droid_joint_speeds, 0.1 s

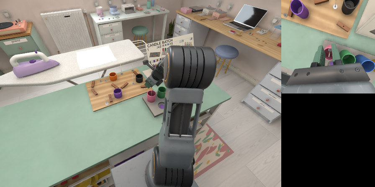R joints 29 19 112 38 39 95, 498 -163 145, 41 21 -89, 45 -89 0, 22. Torso joints 461. Base. Head -26 48. Camera 11 132 687, 60 -29 -74, -44 -90 0

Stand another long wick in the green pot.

[-0.31, 0.38, -0.65, -0.26, 0.00, 0.74, 0.70, 0.000, 0.000, 0.000, 0.00, 0.00, 0.00]
